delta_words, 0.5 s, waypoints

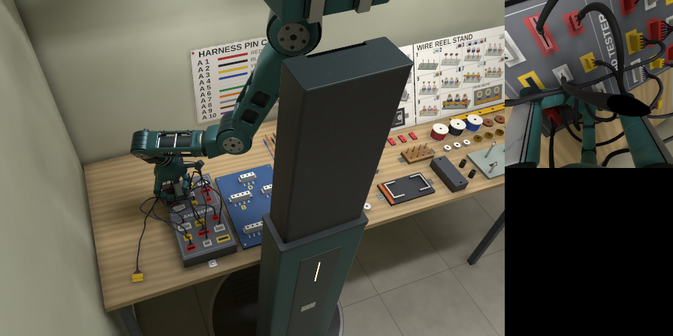R -212 1090 832, 14 94 -31, -52 -20 -83, 4, tips 0 -12 133, -6 -4 131, -10 6 133. Base. Camera 1924, 1 75 67, 100 -2 0

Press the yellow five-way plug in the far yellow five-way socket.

R left 3 up 2 away 2 tipaway 5 tipright 3 close 4t500504504i507504506m504498503 B500500500
